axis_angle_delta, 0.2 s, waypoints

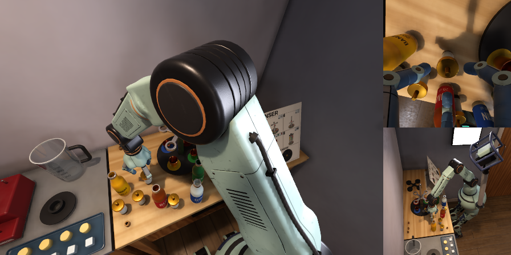R 408 244 118, 0 0 -100, -20 -98 0, 58, tips 0 -37 146, 33 18 147, -32 18 147. Base. Camera 45 179 712, 63 -26 -73, -39 -92 0

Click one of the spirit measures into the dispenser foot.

position: 0.1 0.0 -2.1; rotation: -0.39 -0.92 0.00 0.5; gripper: 5.8; thumb: 0.0 0.0 0.0; index: 0.0 0.0 0.0; middle: 0.0 0.0 0.0
base: 0.0 0.0 0.0
